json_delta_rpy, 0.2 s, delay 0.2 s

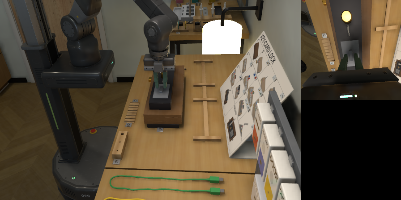R 460 -297 126, 0 0 -100, 100 -1 0, 20. Camera 584 -1263 721, -14 81 -56, 99 12 -8

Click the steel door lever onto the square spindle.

{"arm": {"position": {"x": -10.0, "y": 39.7, "z": 7.8}, "rotation": {"roll": 0.0, "pitch": 0.0, "yaw": -7.9}, "grip": 0.34}}
